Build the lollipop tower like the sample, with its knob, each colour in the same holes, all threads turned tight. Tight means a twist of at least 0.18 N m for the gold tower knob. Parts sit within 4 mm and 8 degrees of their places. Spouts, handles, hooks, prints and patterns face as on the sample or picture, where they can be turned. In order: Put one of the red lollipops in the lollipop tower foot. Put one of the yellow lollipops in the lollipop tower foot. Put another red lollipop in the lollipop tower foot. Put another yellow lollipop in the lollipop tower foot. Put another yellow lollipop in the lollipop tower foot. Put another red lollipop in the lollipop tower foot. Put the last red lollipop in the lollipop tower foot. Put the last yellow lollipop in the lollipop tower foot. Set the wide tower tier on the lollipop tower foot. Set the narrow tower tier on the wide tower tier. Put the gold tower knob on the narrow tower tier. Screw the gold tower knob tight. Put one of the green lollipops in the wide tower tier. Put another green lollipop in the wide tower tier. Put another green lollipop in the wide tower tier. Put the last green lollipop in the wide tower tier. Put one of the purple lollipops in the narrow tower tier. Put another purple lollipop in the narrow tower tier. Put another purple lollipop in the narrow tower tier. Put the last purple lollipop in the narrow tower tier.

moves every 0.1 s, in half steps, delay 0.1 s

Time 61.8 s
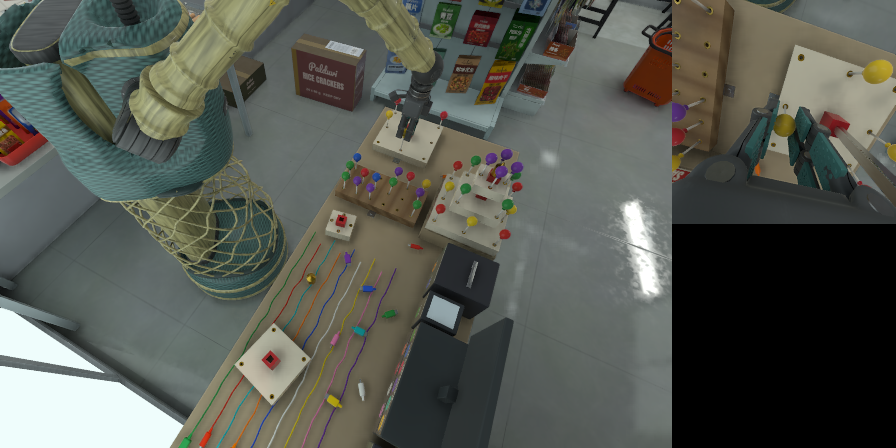C559 R558690453495600499545503589024e482552411

R500510500
R499510498
R497510499
R497508499
R497508499
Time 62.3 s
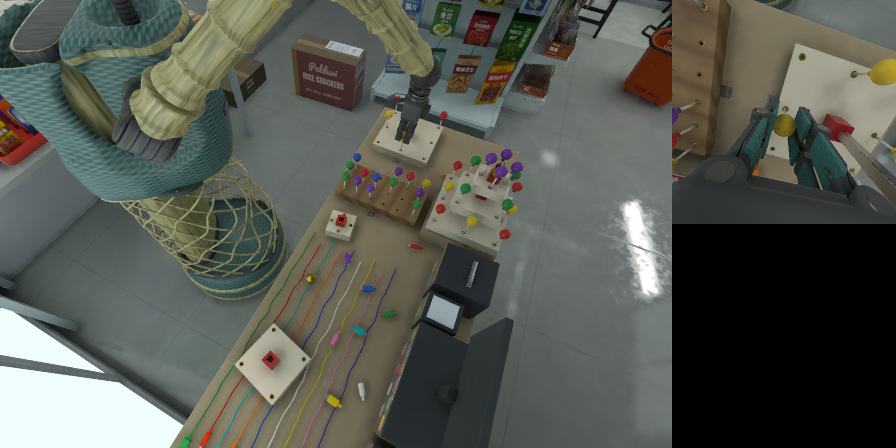C559 R558693453495600499545503589024e483553411

R497510499
R499510498
R500510500
hold
hold
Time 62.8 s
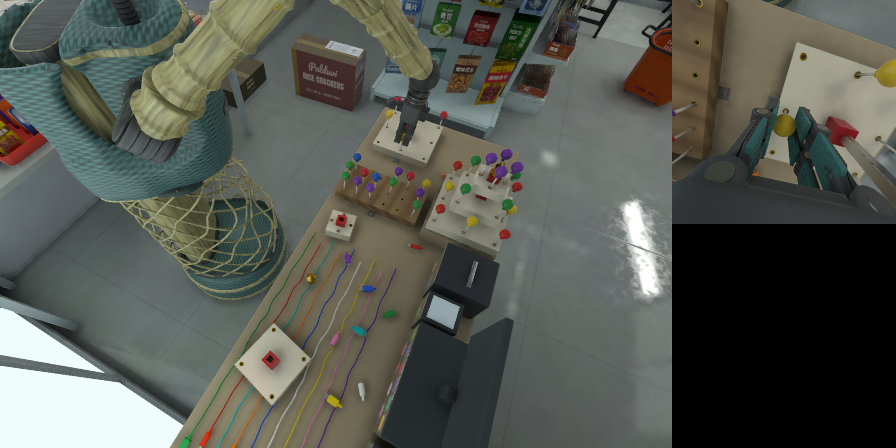C559 R558695452495600499545503589024e484555411

R500502500500500500511
hold
hold
hold
R498496501
